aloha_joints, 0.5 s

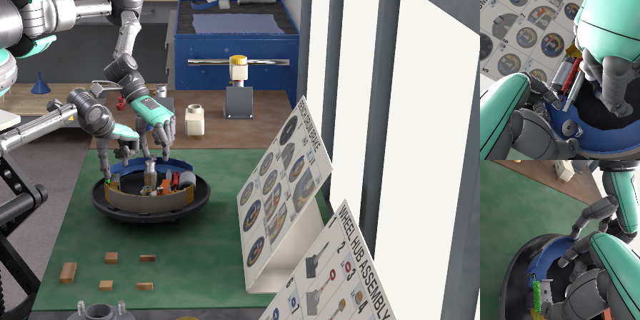R joints 59 27 -66 104 77 -64 -25, 401 78 111, -1 8 -100, 1 100 8, 34, tips 15 13 125, 15 81 126, 6 43 74, -10 40 66, -22 39 60. L joints 97 72 -111 134 35 -54 70, 442 183 113, 10 -2 -99, -97 20 -10, 29, tips 16 -16 125, 15 -77 125, 6 -44 74, -10 -40 66, -21 -39 60. Torso joints 273. Base. Camera 1338 -1213 800, -40 83 -39, 90 44 2
[1.697, 1.258, -1.943, 2.332, 0.613, -0.939, 1.228, 0.31, 0.016, -0.016, 0.125, 0.015, -0.077, 0.125, 0.006, -0.044, 0.074, -0.010, -0.040, 0.066, -0.021, -0.039, 0.060, 1.033, 0.472, -1.146, 1.817, 1.345, -1.119, -0.434, 0.36, 0.015, 0.013, 0.125, 0.015, 0.081, 0.126, 0.006, 0.043, 0.074, -0.010, 0.040, 0.066, -0.022, 0.039, 0.060, 0.273, 0.000, 0.000, 0.000]

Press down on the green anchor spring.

[1.661, 1.263, -1.954, 2.329, 0.534, -0.920, 1.275, 0.30, 0.016, -0.017, 0.125, 0.015, -0.077, 0.125, 0.006, -0.043, 0.074, -0.010, -0.041, 0.066, -0.022, -0.039, 0.060, 1.024, 0.475, -1.145, 1.822, 1.327, -1.104, -0.408, 0.36, 0.015, 0.012, 0.125, 0.015, 0.081, 0.126, 0.006, 0.043, 0.074, -0.010, 0.040, 0.066, -0.021, 0.039, 0.059, 0.273, 0.000, 0.000, 0.000]
